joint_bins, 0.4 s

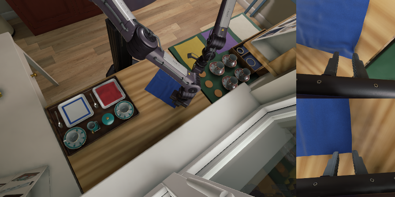R joints 73 -1 -117 35 -58 14 25, 577 -54 59, -2 8 -100, 95 33 0, 28. L joints 79 36 -124 82 -32 6 -18, 496 151 57, 6 -32 -95, -39 86 -32, 28. Torso joints 855. Base. Camera 627 -450 886, -20 30 -93, 63 77 12

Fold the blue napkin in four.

140 150 139 175 120 105 145 74 135 130 137 155 104 93 190 74 129 128 128 128
